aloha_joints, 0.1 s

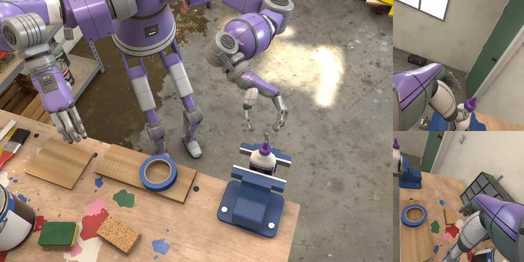R joints 9 112 42 111 96 -71 37, 482 -320 1163, 0 0 -100, 100 0 0, 96, tips 15 -12 123, 21 106 124, 4 106 125, -13 107 122. L joints 112 30 -73 99 24 -92 142, 684 100 1118, 74 -35 -57, -43 -90 0, 46, tips 15 -16 124, 21 -77 125, 4 -77 125, -13 -78 121. Torso joints 408. Camera 1063 -197 1793, -54 17 -83, 40 91 -7
[1.948, 0.521, -1.270, 1.721, 0.423, -1.609, 2.475, 0.48, 0.015, -0.016, 0.124, 0.021, -0.077, 0.125, 0.004, -0.077, 0.125, -0.013, -0.078, 0.121, 0.155, 1.951, 0.733, 1.940, 1.671, -1.237, 0.644, 1.00, 0.015, -0.012, 0.123, 0.021, 0.106, 0.124, 0.004, 0.106, 0.125, -0.013, 0.107, 0.122, 0.408]

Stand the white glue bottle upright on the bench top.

[1.941, 0.508, -1.275, 1.695, 0.412, -1.592, 2.474, 0.48, 0.014, -0.016, 0.124, 0.021, -0.077, 0.125, 0.004, -0.077, 0.125, -0.013, -0.078, 0.121, 0.154, 1.951, 0.733, 1.939, 1.671, -1.237, 0.643, 1.00, 0.015, -0.012, 0.123, 0.021, 0.106, 0.124, 0.004, 0.106, 0.125, -0.013, 0.107, 0.122, 0.408]
